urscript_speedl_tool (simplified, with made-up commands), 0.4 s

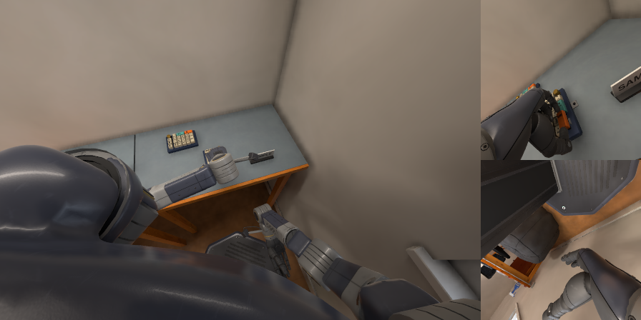R 167 781 -48, 34 -27 -90, 12 96 -24, 96, tips 15 -12 123, 21 106 124, 4 106 125, -13 107 122, -28 104 102. L -71 602 341, -2 100 6, 32 7 -95, 19, tips 17 -22 107, 17 -69 108, 7 -44 66, -10 -41 59, -21 -41 53. Base. Camera 1437, 0 86 52, 100 0 0

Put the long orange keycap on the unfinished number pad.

right: speedl(in_tool([0.000, 0.000, 0.000, 0.00, 0.00, 0.00]), a=5)
right: rq_move(0)
right: set_thumb([0.000, 0.000, 0.000])
right: set_index([0.000, 0.000, 0.000])
right: set_middle([0.000, 0.000, 0.000])
right: set_ring([0.000, 0.000, 0.000])
right: set_little([0.000, 0.000, 0.000])
left: speedl(in_tool([0.000, 0.001, 0.017, -0.01, 0.00, -0.01]), a=5)
left: rq_move(243)
left: set_thumb([0.000, 0.000, 0.000])
left: set_index([0.000, 0.000, 0.000])
left: set_middle([0.000, 0.000, 0.000])
left: set_ring([0.000, 0.000, 0.000])
left: set_little([0.000, 0.000, 0.000])
set_base([0.000, 0.000, 0.000])
